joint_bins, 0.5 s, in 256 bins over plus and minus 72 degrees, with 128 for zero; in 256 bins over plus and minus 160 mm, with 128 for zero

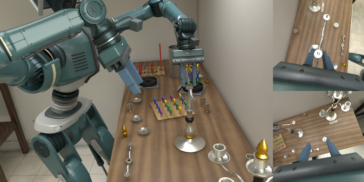R joints 134 65 -107 119 -78 81 37, 434 -254 1183, 41 12 -90, 27 -96 -1, 52. L joints 112 31 -112 94 -63 53 -19, 510 40 1064, 14 -44 -89, -96 -29 0, 27. Torso joints 427. Base. Camera 684 -807 1439, -38 83 -41, 92 37 -10

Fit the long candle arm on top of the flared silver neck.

128 128 128 128 128 128 128 122 125 128 126 129 125 124 128 3 128 128 128 128
